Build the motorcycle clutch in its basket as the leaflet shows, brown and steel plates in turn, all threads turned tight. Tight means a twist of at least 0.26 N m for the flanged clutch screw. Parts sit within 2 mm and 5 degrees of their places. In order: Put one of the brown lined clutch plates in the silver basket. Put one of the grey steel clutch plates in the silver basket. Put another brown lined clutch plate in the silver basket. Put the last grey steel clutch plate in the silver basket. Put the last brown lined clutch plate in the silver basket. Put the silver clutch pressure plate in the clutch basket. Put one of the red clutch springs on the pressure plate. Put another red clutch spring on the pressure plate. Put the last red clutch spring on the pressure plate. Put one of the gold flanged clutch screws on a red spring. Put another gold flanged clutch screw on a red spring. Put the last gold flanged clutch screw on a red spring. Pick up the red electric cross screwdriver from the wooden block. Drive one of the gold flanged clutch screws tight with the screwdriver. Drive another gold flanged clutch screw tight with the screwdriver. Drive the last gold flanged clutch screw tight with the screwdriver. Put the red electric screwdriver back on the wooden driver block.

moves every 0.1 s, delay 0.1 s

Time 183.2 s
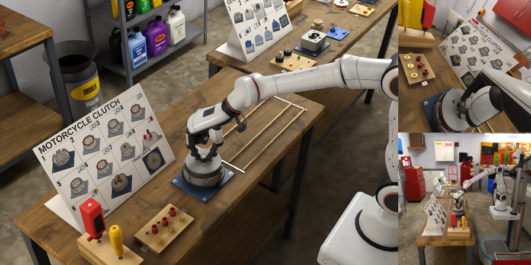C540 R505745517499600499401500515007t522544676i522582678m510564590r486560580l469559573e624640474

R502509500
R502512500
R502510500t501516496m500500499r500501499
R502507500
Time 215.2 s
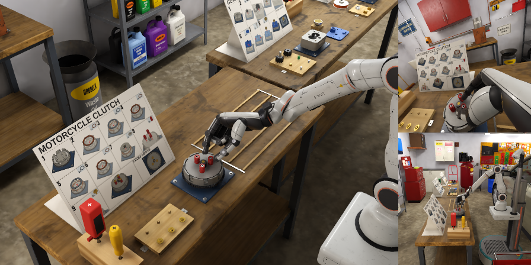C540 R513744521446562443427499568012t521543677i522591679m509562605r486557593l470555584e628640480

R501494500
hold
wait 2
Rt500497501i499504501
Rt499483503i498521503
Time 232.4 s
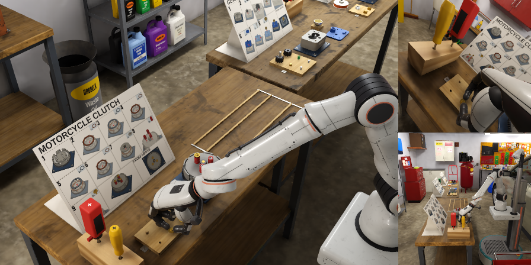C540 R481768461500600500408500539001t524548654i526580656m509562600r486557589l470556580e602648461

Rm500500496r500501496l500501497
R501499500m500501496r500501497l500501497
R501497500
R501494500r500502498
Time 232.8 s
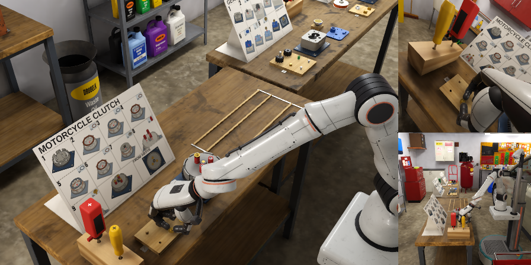C540 R481768461500600500408500539001t524548654i526580656m509563594r486558585l469558576e602648461

R501490500
R502484502
R503475506
R508470516
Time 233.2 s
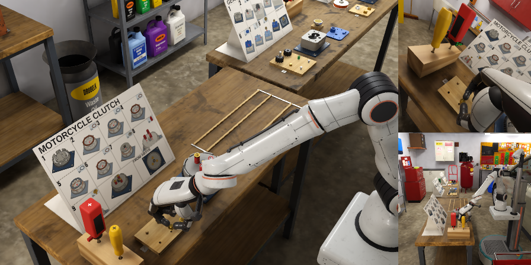C540 R482763461500600500408500539002t524548654i526580657m509563593r486560583l469558576e604647461

R514471530501500500500
R519474540
R521476544
R521477546501500500500
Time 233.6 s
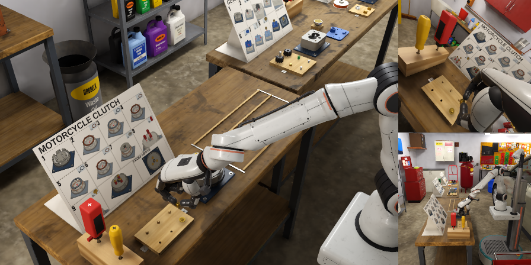C540 R488751474499600501408499539002t524548654i526580657m509563593r486560583l469558576e613643464

R521478546
R522480546501500500500
R523482547501500500500
R523487546501500500500
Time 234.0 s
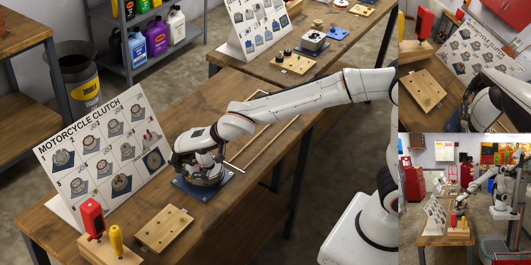C540 R496742494498600501408498539002t524548654i526580657m509563593r486560583l469558576e624640468

R522493544502500500500
R517503534
R510513518
R504515506
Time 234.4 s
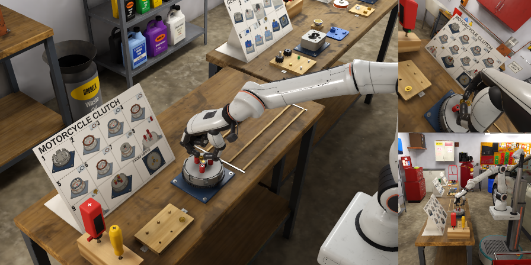C540 R504741511498600502408497539002t524548654i526580657m509563593r486560583l469558576e630639469

hold
R501500500
R501499500
hold
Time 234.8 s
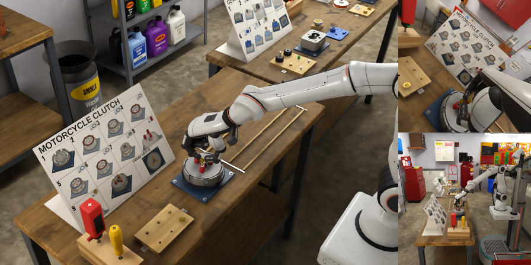C540 R505744512498600503408497539002t524548654i526580657m509563593r486560583l469558576e628639470

hold
R501502499499500501500
R502505499499500502500
R502506501
R501504502
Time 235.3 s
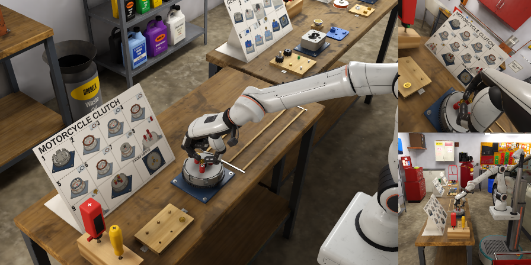C540 R504745511498600502408497539002t524548654i526580657m509563593r486560583l469558576e628639470

R500504501499500500500
R501504500
R501502500
hold
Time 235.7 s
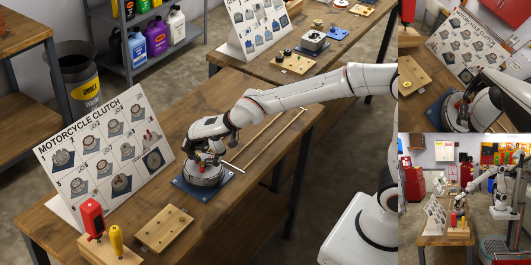C540 R504748512497600502408497539002t524548654i526580657m509563593r486560583l469558576e627639471

hold
R501501500
R501503500
hold
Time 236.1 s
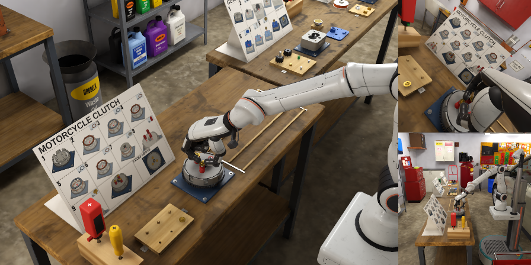C540 R504748512497600502408497539002t524548654i526580657m509563593r486560583l469558576e627639471

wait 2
R501500500t500502499i500498499
Rt501500500i500499500
Rt500499500i500501500
Rt500498500i500502500
Rt500497500i500503500
Rt500496500i499504500
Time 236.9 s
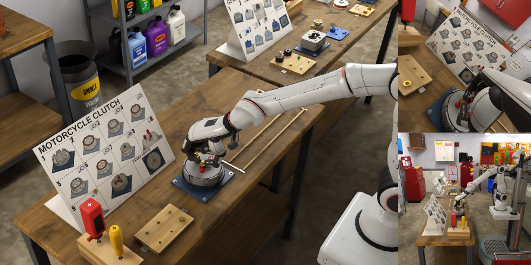C540 R504749512497600502408496539003t524548654i526580657m509563593r486560583l469558576e627639471

Rt500492500i499510500m500499504r500499503l500499502
Rt500494500i498510500m500499508r499501505
Rt500497500i499507500m499500508r499501505l500499502
Rm499500507r499501504l500500502
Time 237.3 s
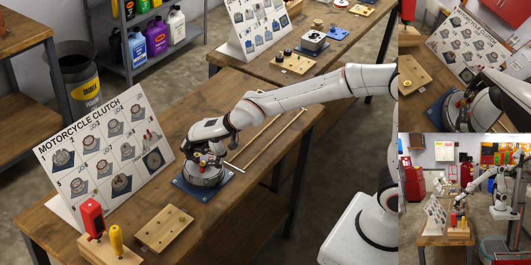C540 R504749512497600502408497539014t524541654i525590657m509562597r486559586l469557577e627639471

Rm500500503r500500503l500500502
Rm500500503l501500502
Rr500499502l501500502
Rl501500502
R501498500m500500501l500500502
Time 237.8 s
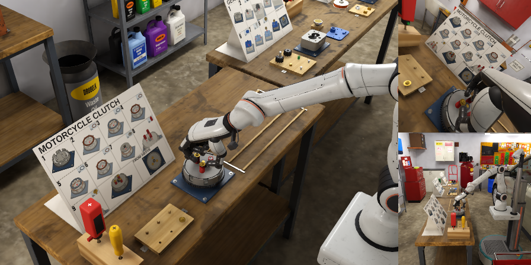C540 R504749512497600502408497539016t524540654i524593657m509562605r485560591l469557581e627639471

R501489500r500499501l500500502
R501479498
R497478485r500499501l501499502
R492486470500500499500r500499501
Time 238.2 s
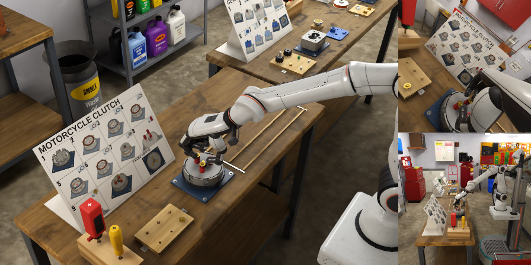C540 R504744511497600502408496539015t524540654i524593657m509562605r485559592l469557583e628639470

R489500458
R487513454499500499500r500499501
R486520452499500499500
R486520452499500499500
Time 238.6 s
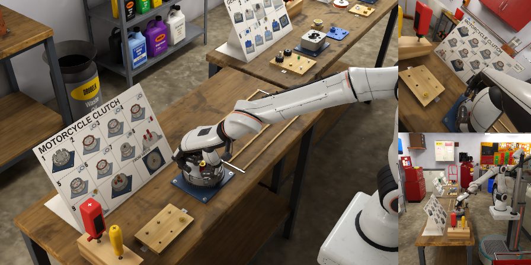C540 R499745493498600501408498539015t524540654i524593657m509562605r486557593l469556584e627639468

R488521456499500499500
R488523463498500499500
R490523475
R494520487
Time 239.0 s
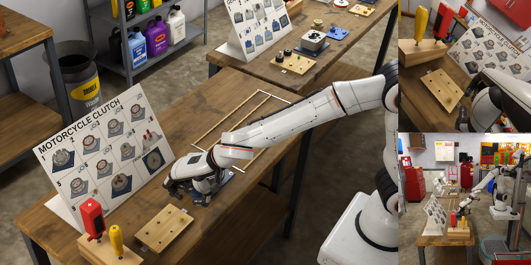C540 R493755475501600501408500539015t524540654i524593657m509562605r486557594l469556584e618641465

R498512495
hold
hold
R501498501
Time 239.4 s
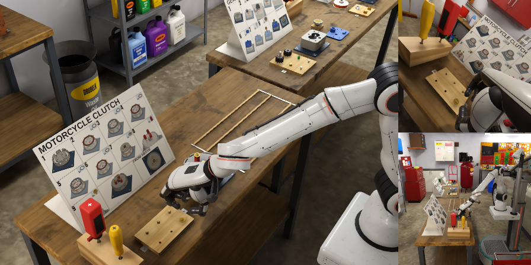C540 R492760472500600500408500539015t524540654i524593657m509562605r486557594l469556584e614642465

hold
hold
hold
R497507497
R493515495
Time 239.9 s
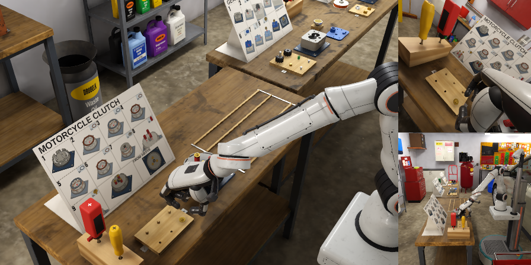C540 R491760472500600500408500539015t524540654i524593657m509562605r486557594l469556584e614642465

R494519495
R498515498
R501509499
R501502500
